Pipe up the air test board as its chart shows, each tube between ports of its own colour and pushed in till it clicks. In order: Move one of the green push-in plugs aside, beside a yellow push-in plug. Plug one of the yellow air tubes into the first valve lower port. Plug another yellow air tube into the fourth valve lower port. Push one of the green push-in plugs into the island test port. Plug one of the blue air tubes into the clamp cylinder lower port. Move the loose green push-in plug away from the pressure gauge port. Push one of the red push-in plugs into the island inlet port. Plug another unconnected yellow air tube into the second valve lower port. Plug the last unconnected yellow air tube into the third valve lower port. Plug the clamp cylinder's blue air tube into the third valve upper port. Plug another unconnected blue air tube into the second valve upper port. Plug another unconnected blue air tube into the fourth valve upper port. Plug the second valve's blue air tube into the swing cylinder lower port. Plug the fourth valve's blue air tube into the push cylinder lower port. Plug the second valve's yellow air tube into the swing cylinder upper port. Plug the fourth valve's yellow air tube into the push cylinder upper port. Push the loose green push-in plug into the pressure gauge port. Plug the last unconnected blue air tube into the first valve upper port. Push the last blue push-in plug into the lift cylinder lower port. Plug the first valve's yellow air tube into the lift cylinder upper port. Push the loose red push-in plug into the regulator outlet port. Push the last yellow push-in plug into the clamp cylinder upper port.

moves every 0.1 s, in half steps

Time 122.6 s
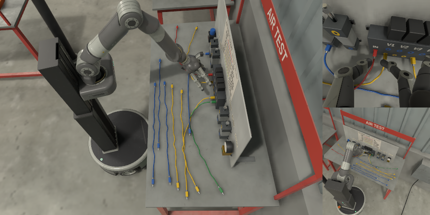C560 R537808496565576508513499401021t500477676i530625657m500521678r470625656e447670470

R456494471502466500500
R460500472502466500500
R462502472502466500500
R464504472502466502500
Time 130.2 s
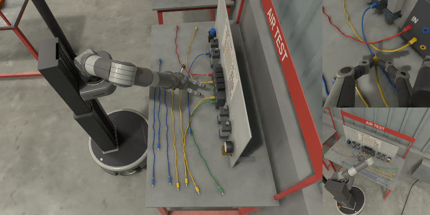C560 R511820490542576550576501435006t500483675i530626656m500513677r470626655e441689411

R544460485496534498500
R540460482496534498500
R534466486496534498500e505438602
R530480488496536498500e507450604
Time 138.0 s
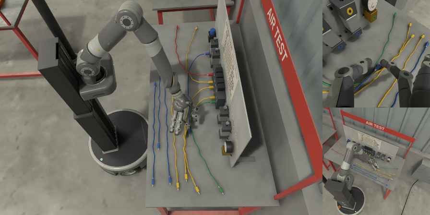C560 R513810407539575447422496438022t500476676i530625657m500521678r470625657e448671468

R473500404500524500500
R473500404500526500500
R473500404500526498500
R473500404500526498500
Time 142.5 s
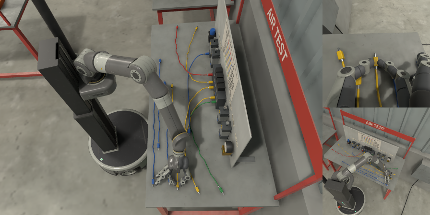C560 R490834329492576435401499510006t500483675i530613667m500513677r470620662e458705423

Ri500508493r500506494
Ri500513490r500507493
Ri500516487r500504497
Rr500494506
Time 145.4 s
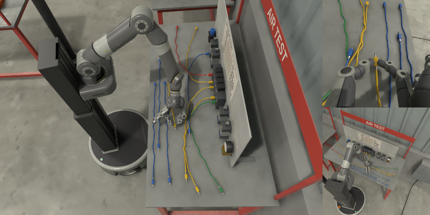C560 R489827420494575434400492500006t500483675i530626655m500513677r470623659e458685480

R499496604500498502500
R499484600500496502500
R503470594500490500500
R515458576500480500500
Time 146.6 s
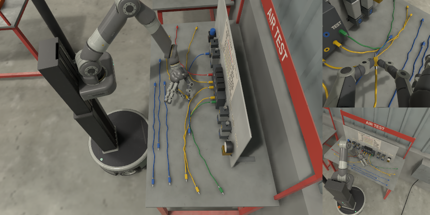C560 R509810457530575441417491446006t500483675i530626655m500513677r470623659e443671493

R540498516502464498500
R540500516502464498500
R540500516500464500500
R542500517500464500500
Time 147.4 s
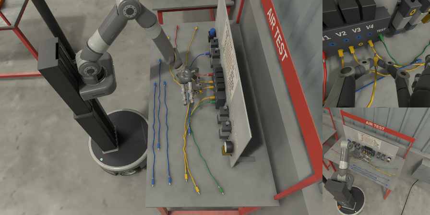C560 R528812465557575466459491409006t500483675i530626655m500513677r470623659e445671488

R548520515500464498500
R546530513502468498500
R544540511502472500500
R534540504502480500500
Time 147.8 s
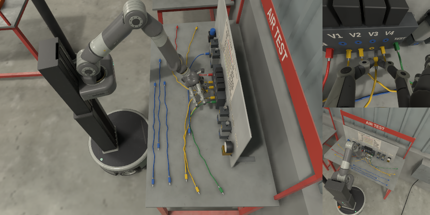C560 R538817468563575479479490403006t500483675i530626655m500513677r470623659e453677478

R522534500502490498500
R510520500502496498500
hold
hold
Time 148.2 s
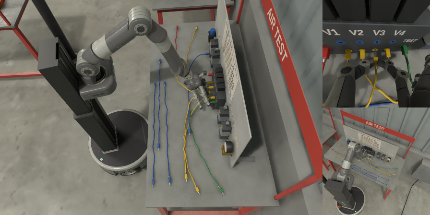C560 R542823469564575485487491401006t500483675i530626655m500513677r470623659e457681474

hold
hold
hold
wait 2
R506500498500496500500
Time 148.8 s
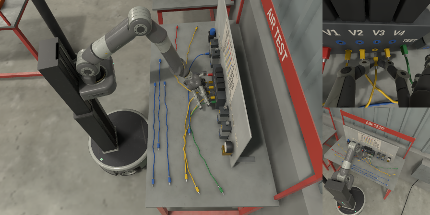C560 R542823469564575485487491401006t500483675i530626655m500513677r470623659e457681473

R512500498500492500500
R514502498
R512500500
R510500502
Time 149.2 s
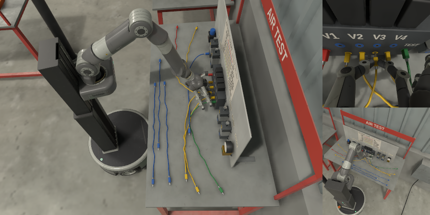C560 R544823468565575487490491401006t500483675i530626655m500513677r470623659e458682471

R508500500
R508500498
R508500500
hold
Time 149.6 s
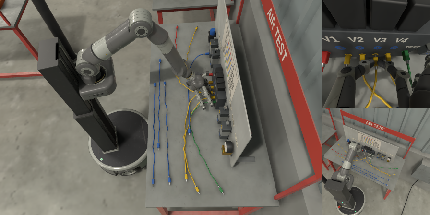C560 R546823468565575487490491401006t500483675i530626655m500513677r470623659e458683472

hold
R514502500
R520504500
R520504500
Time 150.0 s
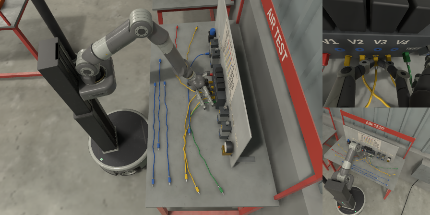C560 R547823468565575487490491401006t500483675i530626655m500513677r470623659e458683472

R522502500
R524502498
R524504498
R520502498
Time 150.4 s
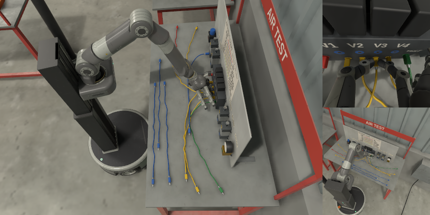C560 R548823468564575487490491401006t500483675i530626655m500513677r470623659e459684472

hold
R518502500
R516502500
R510502500
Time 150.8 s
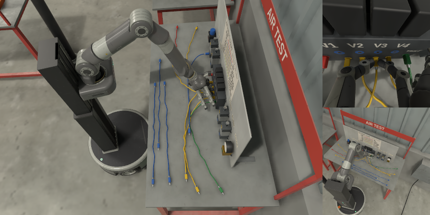C560 R548823468564575487490491401006t500483675i530626655m500513677r470623659e459684473

R504502500
R500502500
R496502500
hold
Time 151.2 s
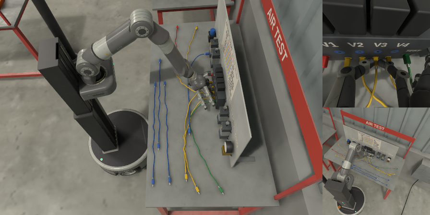C560 R548823468565575487490491401006t500483675i530626655m500513677r470623659e458683472

hold
R498502500t500515493m500476489r500501499
R500500500t500501500m500499500r500501500
Rt500499500m500501500
R502500500t500498500m500502500r500499501
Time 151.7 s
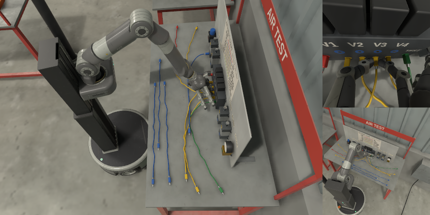C560 R548823468565575487490491401010t500482676i530626655m500515678r470624658e458683472

R502500500t500496500m500503500r500499501
R498496500t500496500
R488482500500504500500t500496500
R476468496500508500500
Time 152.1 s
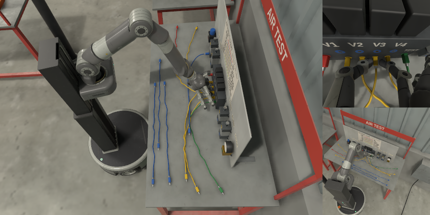C560 R547821468565575486489492401016t500479675i530626655m500518678r470623659e457682473

R462458488500516500500t500499500m500502500
R452456479502526500500i500499501m500503500r500501499
R448466469502532500500
R448478459500536500500
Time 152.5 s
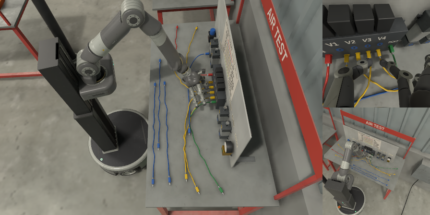C560 R537812464562575477472493404019t500477675i530626656m500520678r470623659e449673479

R455488455500538500500t500499500i500499501r500502498
R461492456500538500500
R465496456500538500500r500503497e490500532
R471498458500538500500
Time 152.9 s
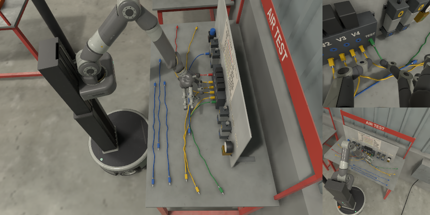C560 R527810454553575461446495416020t500477675i530625657m500521678r470622659e445671486

R481500458500538500500
R488500460500538500500
R490500460500536500500r500504496
R492500460500536498500
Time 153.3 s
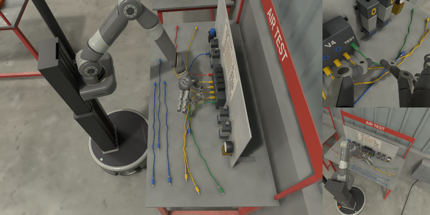C560 R524810444541575449425496434021t500477675i530625657m500521678r470622659e446673489

R492502460500538498500
R490504460500538500500
R488506460500536500500
R487508458500536498500
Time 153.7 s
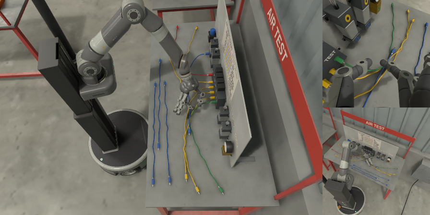C560 R521811435525575439409497459021t500477675i530625657m500521678r470622659e450676486

R485514458500536498500
R481520456500536498500
R479524456500536500500
R479526458500536500500
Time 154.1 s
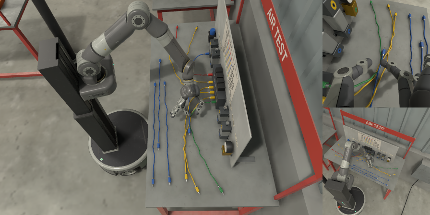C560 R516815425508575435401499486021t500477675i530625657m500521678r470622659e456682482

R480530464500532498500
R484532470500528498500
R490530480500522498500
R494528488500514500500
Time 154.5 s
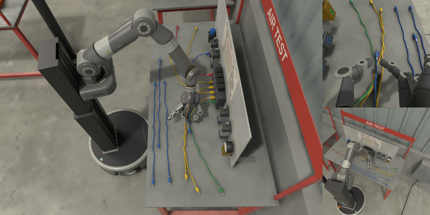C560 R513822419495575435400500508021t500477675i530625657m500521678r470622659e461689478

R498516496500506500500
R500504500
hold
hold
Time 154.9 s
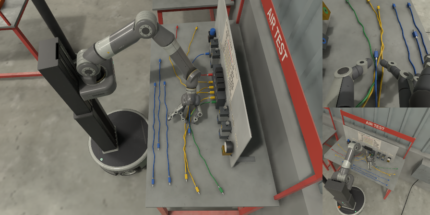C560 R512824418493575435401500511021t500477675i530625657m500521678r470622659e462691478

R496508486
R492518472500498500500
R490528468500496500500
R490532470500496500500
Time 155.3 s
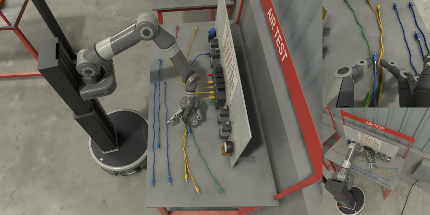C560 R511828413494575435400500509021t500477675i530625657m500521678r470622659e464693476

R492526476500496500500
R492518484500496500500
R486510494
R478504500
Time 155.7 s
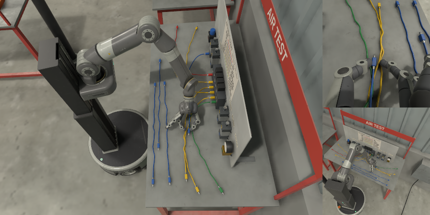C560 R509832409495575434400500507021t500477675i530625657m500521678r470622659e465696476

R478500502
R482502502
R490506500t500500501
R496512500
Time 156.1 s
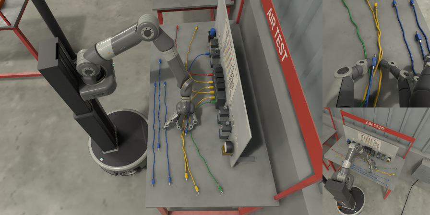C560 R505833410496575434400500507021t500476676i530625657m500521678r470622659e464695477

R500514500t500501501r500505495
R500514500r500505495
R498514502
Rr500504496
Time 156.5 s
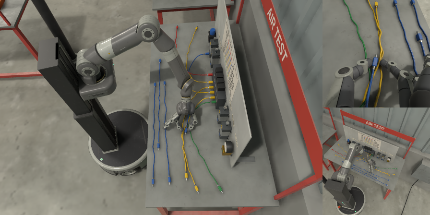C560 R505833410495575434400499506020t500477676i530625657m500521678r470625657e465696477

Rr500504496
Rr500503496
Rr500502497
Rt500496500m500504500r500502497
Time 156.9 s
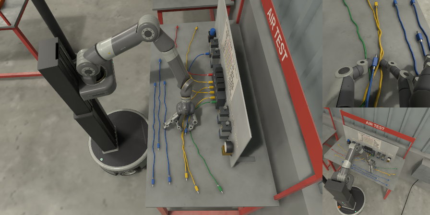C560 R505834410495575434400500506020t500477676i530625657m500521678r470626656e465696477

R498510500t500490500m500509500r500503496
Rt500489500r500503495
Rt500488500r500504494
R500508502t500489501r500505493
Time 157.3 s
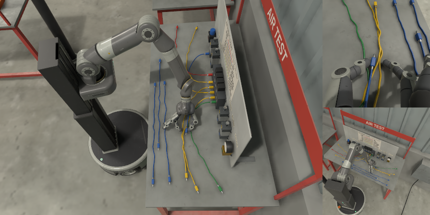C560 R505834410495575434400499507035t500470675i530625657m500529678r470626656e465696477

Rt500490501r500506492
Rr500507491
Rr500507491
Rt500494502r500507490
